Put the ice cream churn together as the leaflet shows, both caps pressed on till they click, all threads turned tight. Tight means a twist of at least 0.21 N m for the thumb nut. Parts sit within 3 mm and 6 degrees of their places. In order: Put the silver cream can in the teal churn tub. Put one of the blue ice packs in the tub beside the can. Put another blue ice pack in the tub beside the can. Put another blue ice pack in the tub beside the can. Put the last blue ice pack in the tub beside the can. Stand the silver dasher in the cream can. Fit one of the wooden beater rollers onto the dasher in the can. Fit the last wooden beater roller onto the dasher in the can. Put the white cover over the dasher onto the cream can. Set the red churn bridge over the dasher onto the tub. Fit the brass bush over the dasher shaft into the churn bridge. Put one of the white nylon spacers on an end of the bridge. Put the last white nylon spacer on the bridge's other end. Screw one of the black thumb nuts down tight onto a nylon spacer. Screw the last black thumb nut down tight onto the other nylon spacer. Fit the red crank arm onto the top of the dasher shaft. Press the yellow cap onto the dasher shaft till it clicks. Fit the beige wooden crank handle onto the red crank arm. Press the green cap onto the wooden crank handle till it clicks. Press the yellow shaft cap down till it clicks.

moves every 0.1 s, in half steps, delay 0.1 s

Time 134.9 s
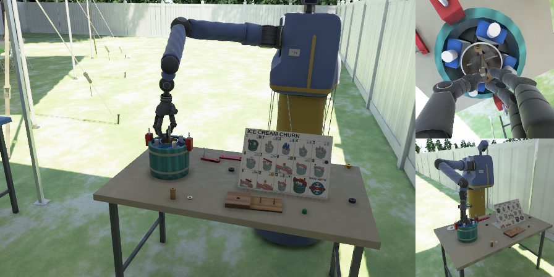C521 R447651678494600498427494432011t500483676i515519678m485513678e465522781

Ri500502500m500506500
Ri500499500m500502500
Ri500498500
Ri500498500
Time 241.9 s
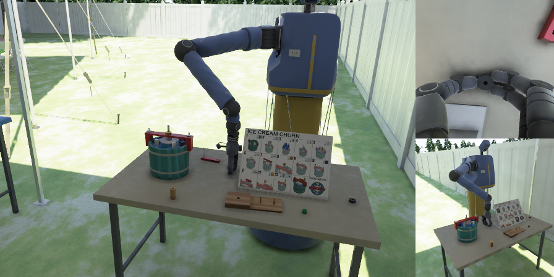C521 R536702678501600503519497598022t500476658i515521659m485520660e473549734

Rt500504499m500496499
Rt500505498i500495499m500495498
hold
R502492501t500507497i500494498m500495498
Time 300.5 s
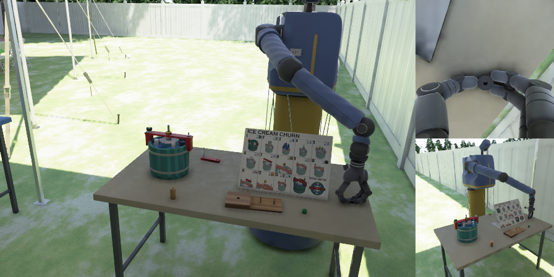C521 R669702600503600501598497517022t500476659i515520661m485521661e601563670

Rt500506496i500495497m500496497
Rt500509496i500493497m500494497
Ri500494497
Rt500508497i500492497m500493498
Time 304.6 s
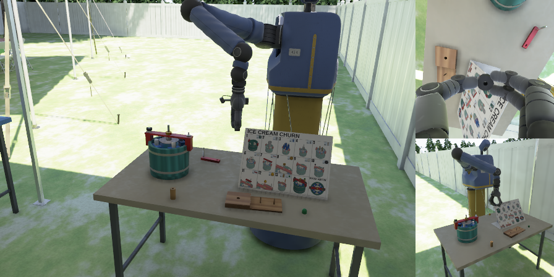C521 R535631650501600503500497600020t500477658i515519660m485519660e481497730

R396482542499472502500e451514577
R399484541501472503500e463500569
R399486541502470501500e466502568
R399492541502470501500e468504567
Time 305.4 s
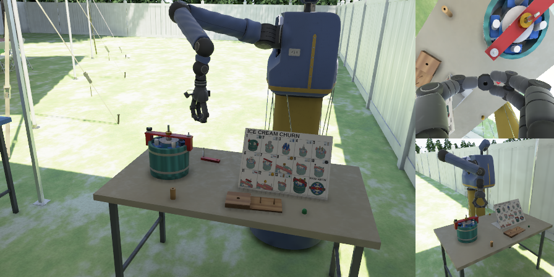C521 R491629667499600503457497590020t500477658i515519660m485519660e464501762

R478544510501492503500e491538500
R499528502m500493497e499518493
Re500510496
R504498502
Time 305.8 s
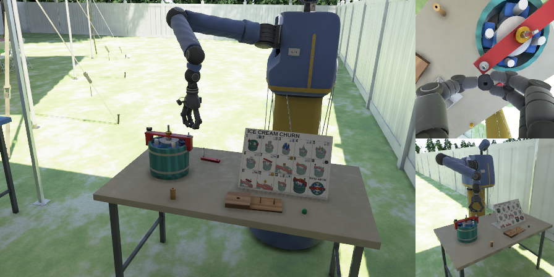C521 R483638670499600503450496587020t500477658i515519660m485519660e461509764

hold
hold
hold
hold
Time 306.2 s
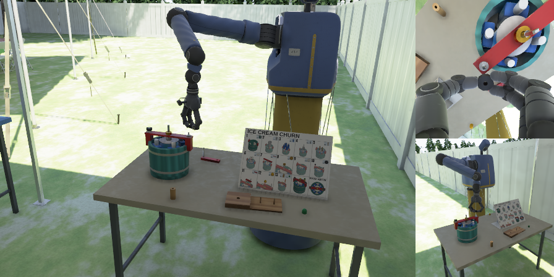C521 R483638670498600503450497587020t500477658i515519660m485519660e461509765

hold
hold
R504496502
R506494501
hold
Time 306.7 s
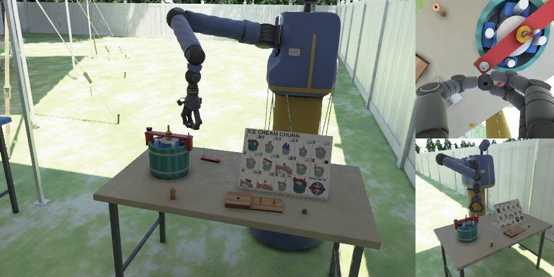C521 R483638670498600503450497587020t500477658i515519660m485519660e461509764

R504496500
hold
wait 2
R500498500
R496502498
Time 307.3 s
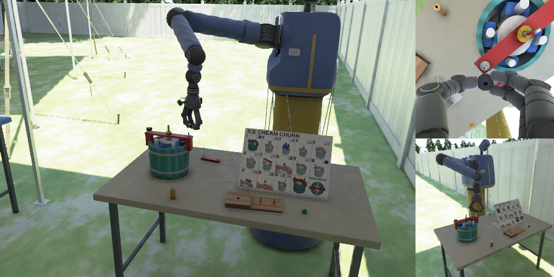C521 R483638670498600503450497587020t500477658i515519660m485519660e461509764

R495504496
R495504496
R493502495
R493504497498500499500
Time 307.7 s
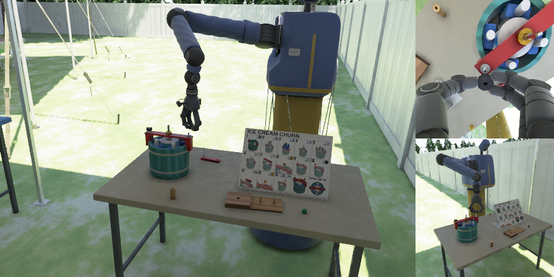C521 R482640668498600503450497587020t500477658i515519660m485519660e461510763

R495504498
R495504498
R495502496
R497504497
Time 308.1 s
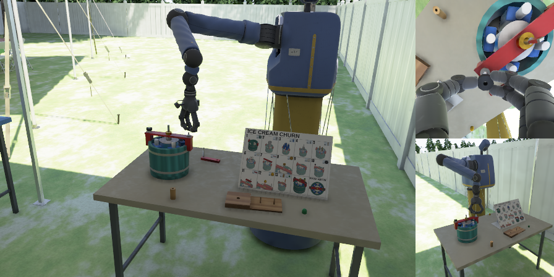C521 R480641667499600502450497587020t500477658i515519660m485519660e461511763

R499504497e500516496
R500506500e497524497
R502508501e497522497
R504508502e498520495
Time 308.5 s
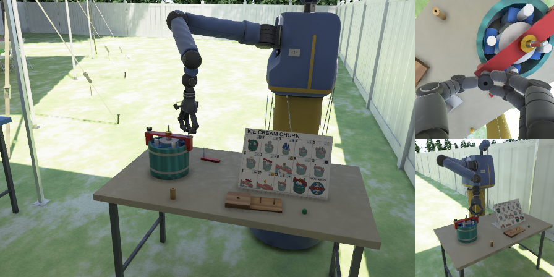C521 R479643667499600502450497587020t500477658i515519660m485519660e461513763

R503510503e500516496
R504494502e502500496
hold
hold
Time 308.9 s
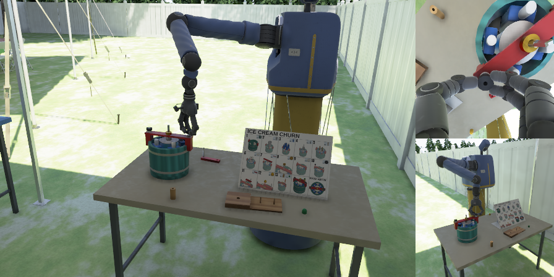C521 R479645667499600502450497587020t500477658i515519660m485519660e461515762

hold
R502496501
hold
R504494502
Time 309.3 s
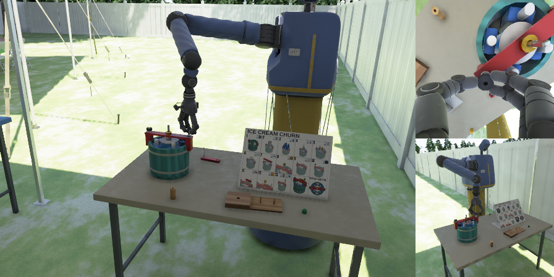C521 R479644667499600502450497587020t500477658i515519660m485519660e461514763

R504488502
R502484501
R502488501
hold
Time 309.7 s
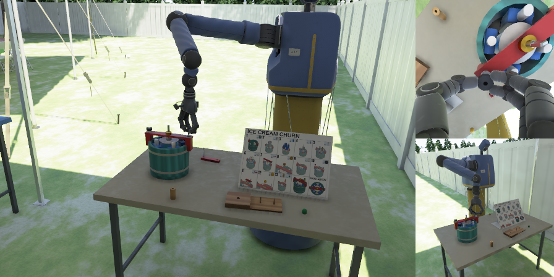C521 R479642667499600502450497587020t500477658i515519660m485519660e461513763

hold
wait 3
R503498503
hold
R501496503
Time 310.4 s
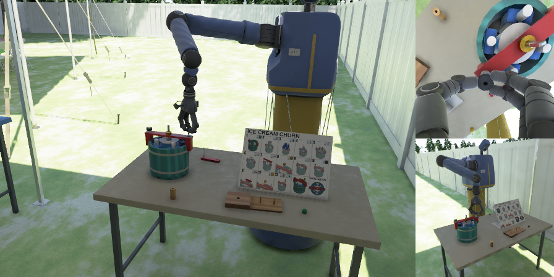C521 R479642667499600502450497587020t500477658i515519660m485519660e461513763

hold
hold
R508482506
R518466510
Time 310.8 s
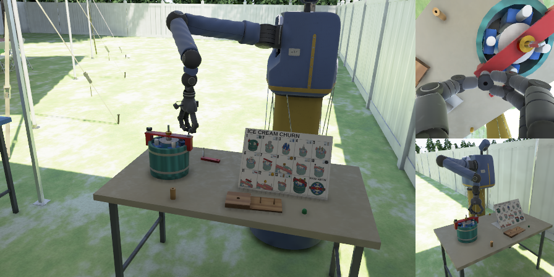C521 R479642667499600502450497587020t500477658i515519660m485519660e460513763

R523474512
R522498514
R513510510
R507506503
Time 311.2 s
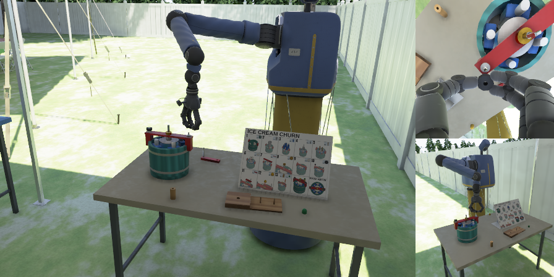C521 R483639669499600502450498587020t500477658i515519660m485519660e460512765

hold
Rt500507497m500492496
R503496503
hold
